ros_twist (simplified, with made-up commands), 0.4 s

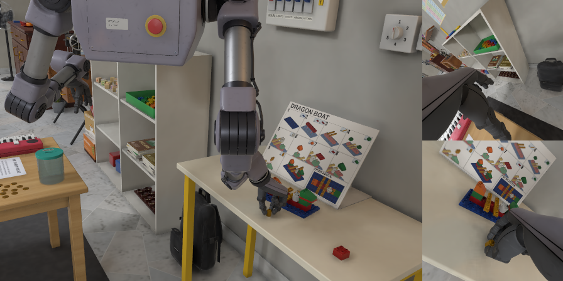R 147 -366 21, 0 0 -100, 58 -81 0, 14, tips 15 33 124, 22 61 125, 5 62 125, -11 40 66, -27 38 59. L 487 386 219, 0 0 -100, -100 0 0, 96, tips 15 12 123, 26 -105 124, 5 -106 125, -16 -106 122, -40 -102 103. Base. Camera -952 -258 647, 94 8 -34, 10 -99 5

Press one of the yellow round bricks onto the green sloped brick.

right_twist: {linear: {x: 0.001, y: 0.000, z: -0.002}, angular: {x: 0.00, y: 0.00, z: 0.00}}
right_gripper: {position: 0.000}
right_thumb: {thumb_x: 0.004, thumb_y: 0.039, thumb_z: -0.015}
right_index: {index_x: -0.003, index_y: -0.026, index_z: -0.008}
right_middle: {middle_x: 0.000, middle_y: -0.022, middle_z: -0.008}
right_ring: {ring_x: 0.001, ring_y: 0.001, ring_z: -0.006}
right_little: {little_x: 0.000, little_y: 0.000, little_z: -0.005}
left_twist: {linear: {x: 0.000, y: 0.000, z: 0.000}, angular: {x: 0.00, y: 0.00, z: 0.00}}
left_gripper: {position: 0.096}
left_thumb: {thumb_x: 0.000, thumb_y: 0.000, thumb_z: 0.000}
left_index: {index_x: 0.000, index_y: 0.000, index_z: 0.000}
left_middle: {middle_x: 0.000, middle_y: 0.000, middle_z: 0.000}
left_ring: {ring_x: 0.000, ring_y: 0.000, ring_z: 0.000}
left_little: {little_x: 0.000, little_y: 0.000, little_z: 0.000}
cmd_vel: {linear: {x: 0.000, y: 0.000}, angular: {z: 0.000}}
